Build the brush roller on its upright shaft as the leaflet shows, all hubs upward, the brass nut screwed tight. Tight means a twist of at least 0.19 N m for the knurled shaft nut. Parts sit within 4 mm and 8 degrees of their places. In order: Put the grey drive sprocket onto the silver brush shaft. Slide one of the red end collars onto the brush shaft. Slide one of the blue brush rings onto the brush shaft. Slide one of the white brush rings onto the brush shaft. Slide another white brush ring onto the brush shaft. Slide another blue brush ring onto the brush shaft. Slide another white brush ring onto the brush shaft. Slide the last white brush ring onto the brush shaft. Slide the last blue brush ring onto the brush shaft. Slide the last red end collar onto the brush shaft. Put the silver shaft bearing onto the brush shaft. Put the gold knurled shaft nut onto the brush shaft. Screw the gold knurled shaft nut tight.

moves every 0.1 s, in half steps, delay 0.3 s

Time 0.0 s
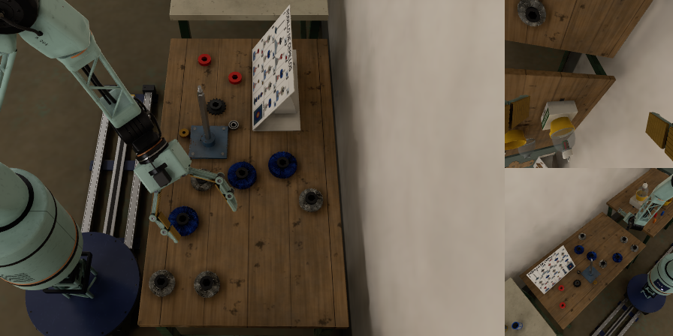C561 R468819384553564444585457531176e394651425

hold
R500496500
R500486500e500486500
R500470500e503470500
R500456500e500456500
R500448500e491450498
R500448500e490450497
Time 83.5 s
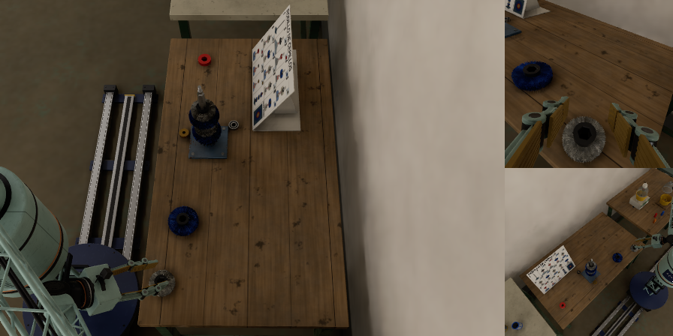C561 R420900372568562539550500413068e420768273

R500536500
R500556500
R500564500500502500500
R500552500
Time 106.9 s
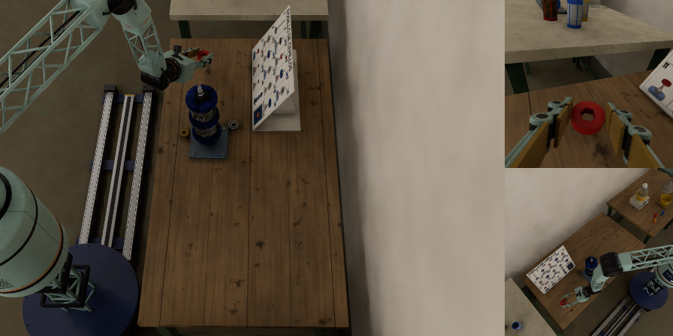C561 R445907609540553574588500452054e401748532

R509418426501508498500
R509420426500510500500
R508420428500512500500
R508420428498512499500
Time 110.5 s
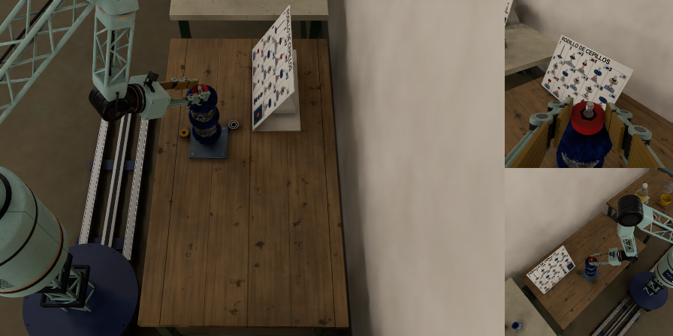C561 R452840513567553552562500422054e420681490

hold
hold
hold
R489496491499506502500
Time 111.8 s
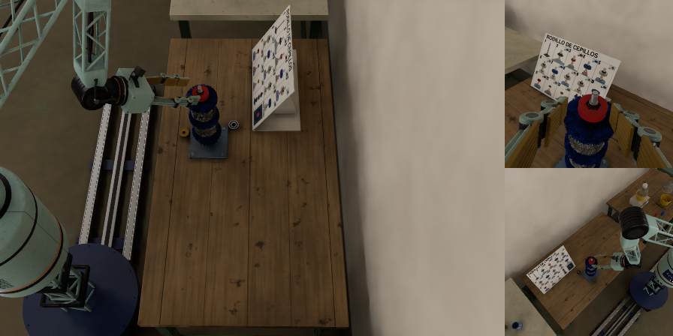C561 R443838512574554539546501411072e405680504

R466500534496528502500
R466504537496528502500
R471510541496528502500
R473512545498528503500
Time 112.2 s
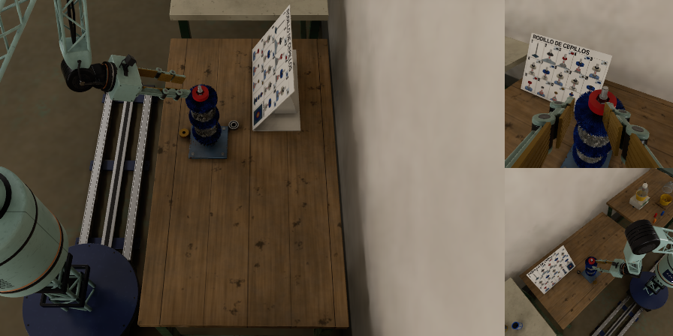C561 R437838517579556526530501405050e385676515

R479518550499528502500
R486526555499528502500
R499540560499530504500
R510552563499534504500
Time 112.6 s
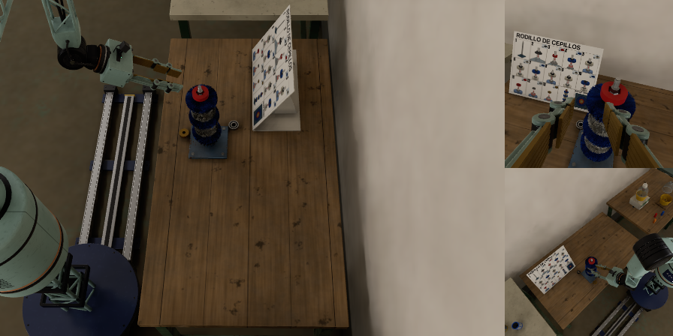C561 R431840525582557510512501401050e367674523

R530566563501534506500
R545578560502532504500
R560582546503528502500
R568582537502522501500
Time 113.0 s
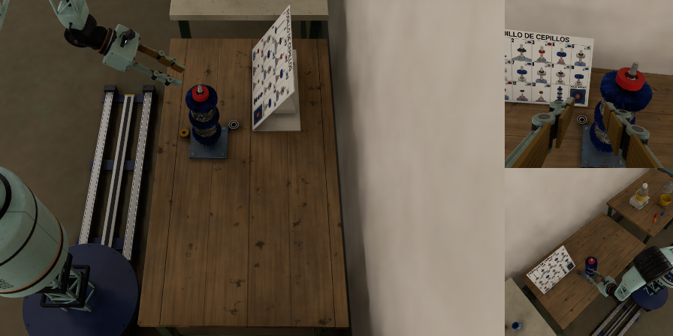C561 R432849538581558490488500401050e359681530

R575584524503518502500
R579586515504514501500
R578584507504512501500
R578584500503510500500
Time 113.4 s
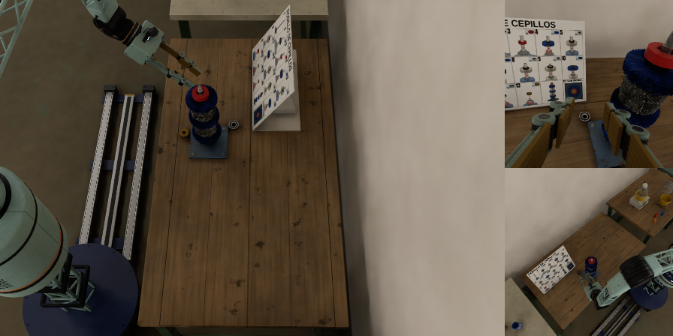C561 R444867548576559472466498406050e366701538

R577586491504510498500
R575590484504508498500
R565590477504504498500
R556586470504502498500
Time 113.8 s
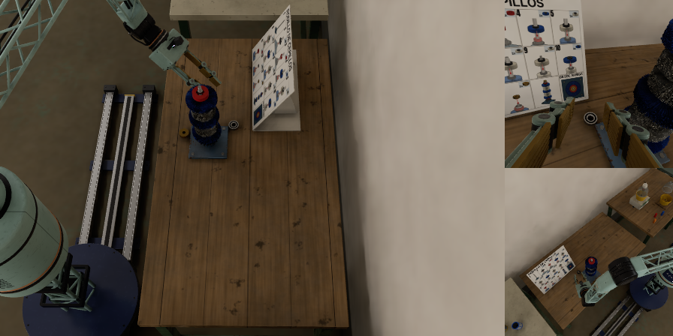C561 R460885549571560462454498411050e379723539

R536570470
R521550473
R508524486
R502508494503498500500
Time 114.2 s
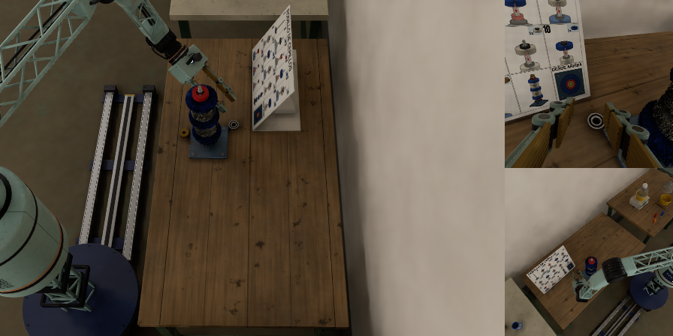C561 R473903545568560458448499414050e391743538

hold
hold
R503512487
R504526475
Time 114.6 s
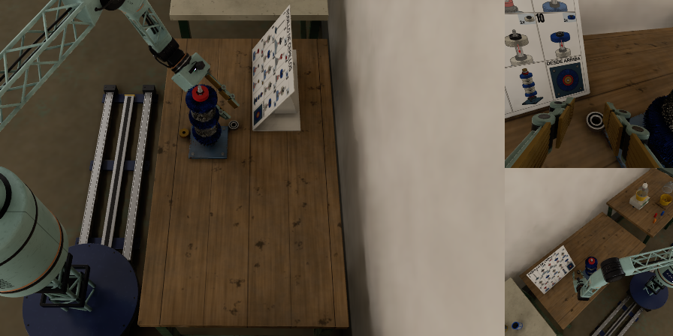C561 R474908542569560460449500414050e394749537

R509540469
R512544471
R512536481500498500500
R509526489
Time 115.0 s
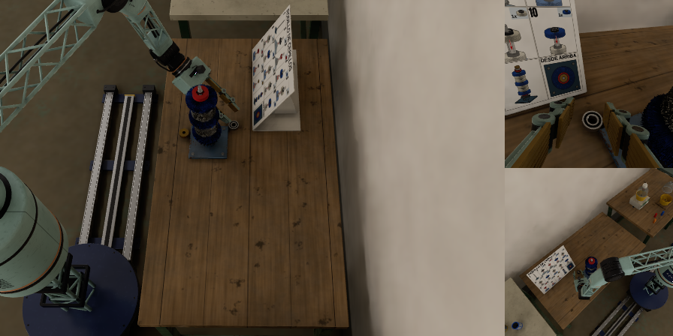C561 R475912539569560460449500414050e395750536

R506516495
R507512498
R504508498
hold
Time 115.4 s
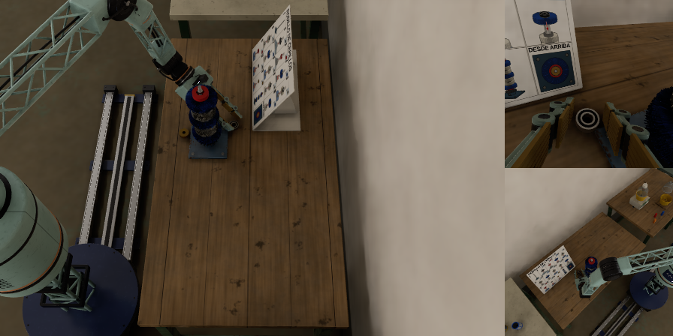C561 R477919535569560460450500414050e398756535

hold
R500500500500500500479
hold
hold
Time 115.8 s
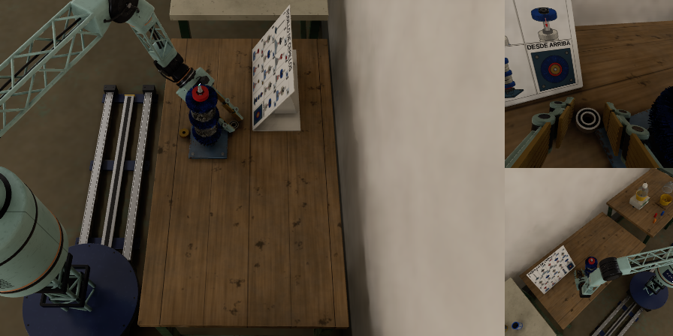C561 R478920535569560460450500413050e399758534

hold
hold
hold
hold
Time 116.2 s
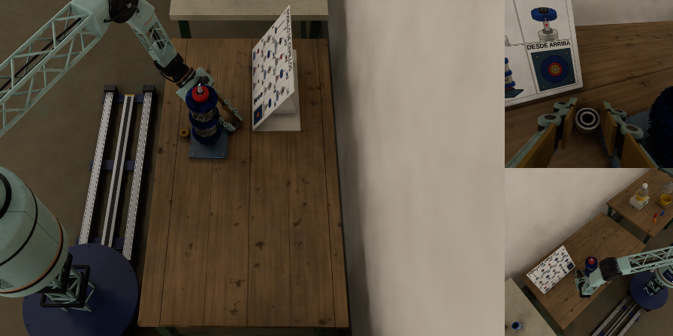C561 R478920535569560460450500413038e399758534

hold
R501486508500498500500
R501468518500494500500
R497444530500488500500
R494424538500484500500
R487408540499480502500
R482400539499478502500
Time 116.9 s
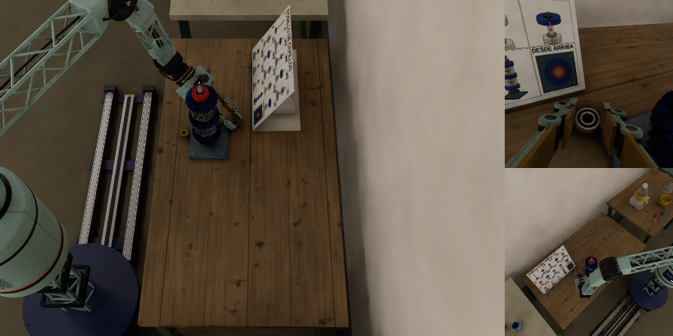C561 R478917536570560462452500412038e398755535

R479396534499478502500
R478396531498478499500
R476396527498478499500
R473394522498478499500
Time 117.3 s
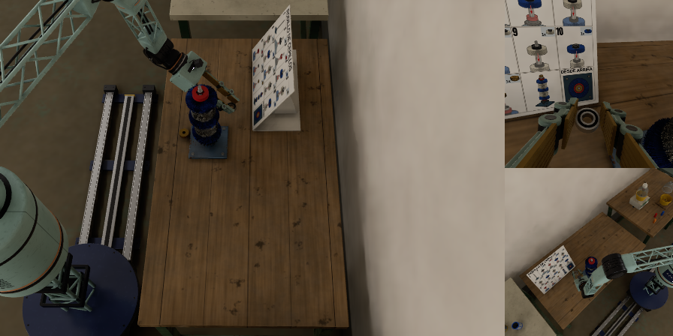C561 R475899545575561473466500406038e394736535

R472394514498478499500
R472394504498476499500
R474396495497476500500
R471394485499476502500
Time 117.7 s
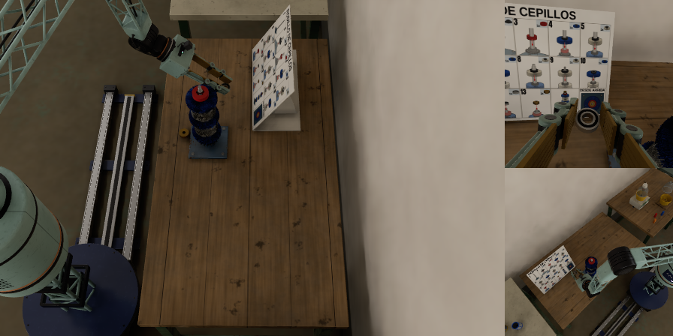C561 R470877550579560487484501401038e388712532

R471398472500476500500
R472404461500476500500
R473412446498474499500
R476420433498476499500
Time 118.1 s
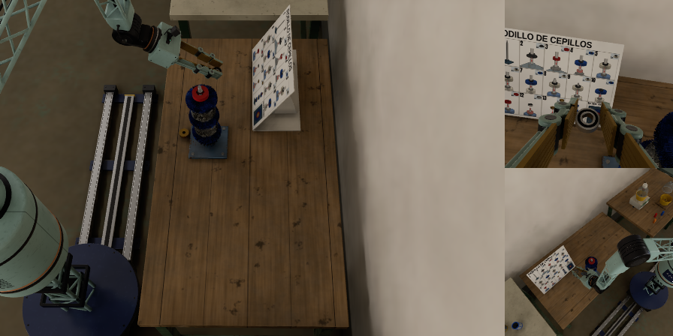C561 R463854550580560502503500400038e383688524

R479432419500478500500
R482448408500480500500
R488464405498482499500
R493480411498486499500
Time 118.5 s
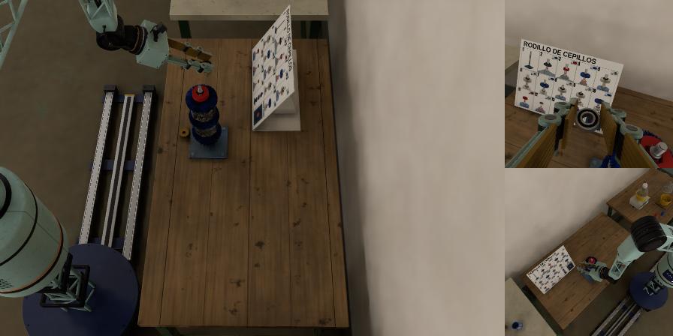C561 R457835539578560518522500403038e382667510

R499496429500492500500
R502506451
R503506477498500499500
hold
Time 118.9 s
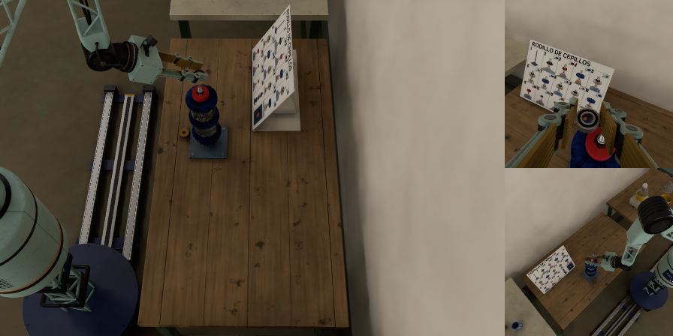C561 R453827520574560529536500407038e390657496

hold
R500500500
R500502500
R501512498
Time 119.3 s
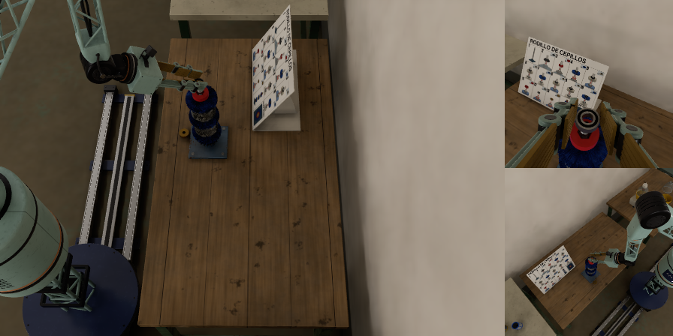C561 R453827514574560530537500407038e394658493

R500524500
R502532501
R500532500
R500528500
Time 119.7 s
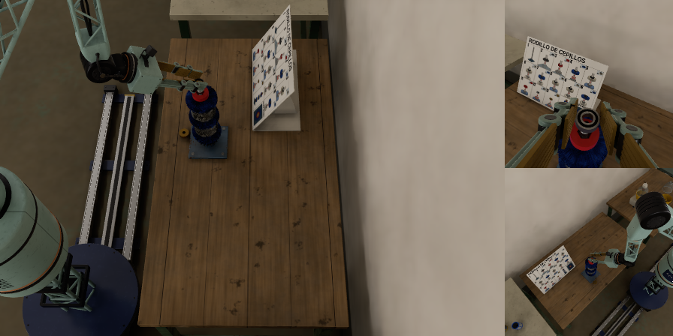C561 R453828514574560529537500407038e394659494

R500522500
R500516500
R498512499500500500518
R500508500
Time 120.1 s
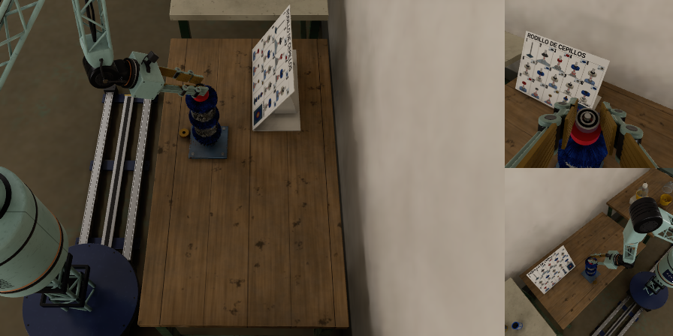C561 R453835514574560529537500407038e398666498

hold
hold
hold
hold
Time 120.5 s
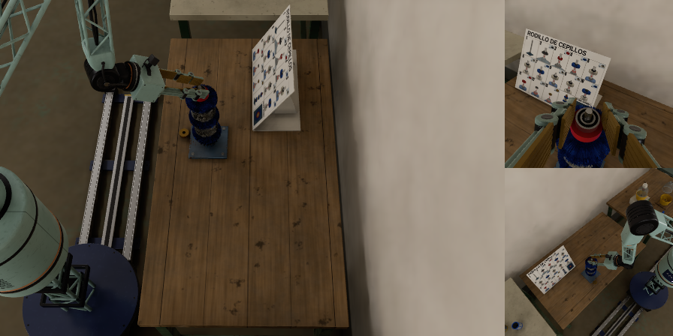C561 R453837514574560530537500407051e399669500

R482496494500500500504
R460494487
R428498482500504500500
R408512485500508500500
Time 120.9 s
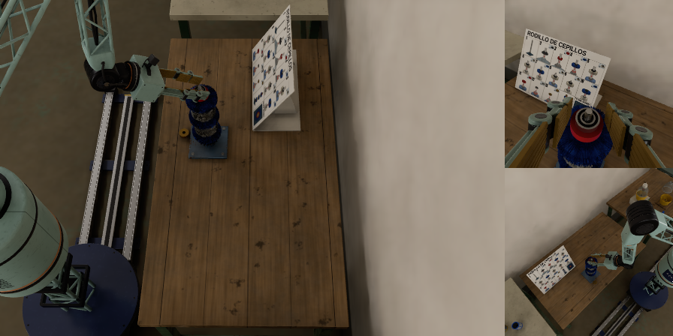C561 R453837514574560530537500407056e399669500

R403536491500510500500
R411560497498510499500
R431586505498510499500
R446602514
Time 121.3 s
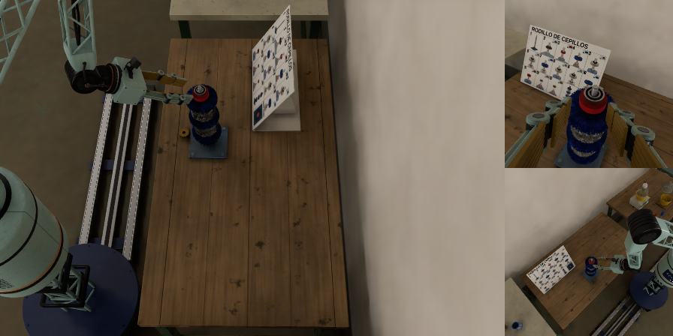C561 R437838511574561528535501406060e391671507

R467610517498504499500
R480612520
R489610521
R494612521500500500500
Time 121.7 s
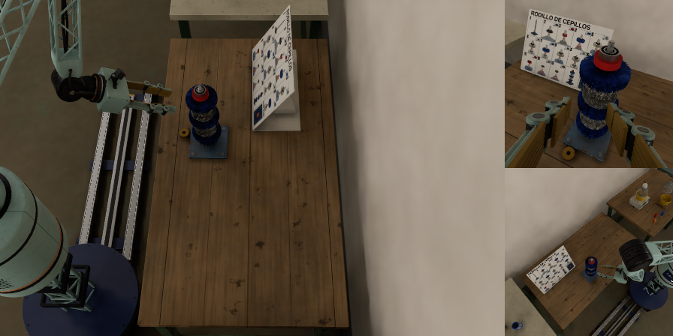C561 R424856512576560524530501405060e379692528

R497612520500498500500
R499610522
R507608520
R510602520500496503500
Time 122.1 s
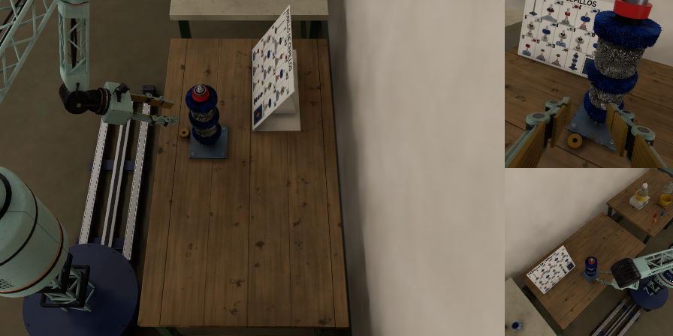C561 R422880517577559523529500404060e375719540

R512580514
R511554509
R508526503
hold
